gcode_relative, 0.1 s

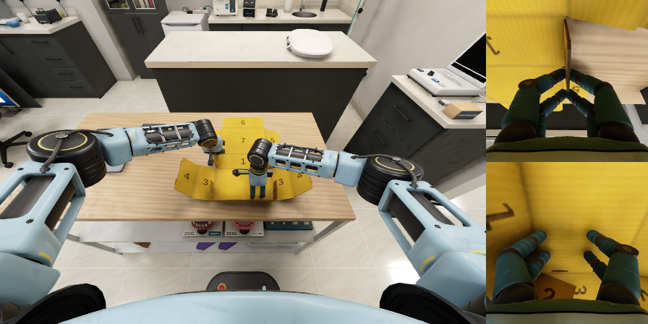R 460 -54 17, 0 0 -100, 100 2 0, 57, tips 18 -37 131, 19 36 131, -19 35 131, -19 -35 131. L 628 121 70, 49 0 -87, 0 100 0, 0, tips 18 6 130, 19 -7 130, -19 -6 130, -19 4 130. Base. Head 0 52. Camera 125 1 621, 61 0 -79, 0 -100 0

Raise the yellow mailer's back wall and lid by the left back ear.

T1 G91 G1 X-0.3 Y0.3 Z0.2 A0.0 B0.0 C0.0 S57.1
T2 G91 G1 X-9.8 Y0.1 Z3.0 A0.0 B-1.6 C0.1 S0.0
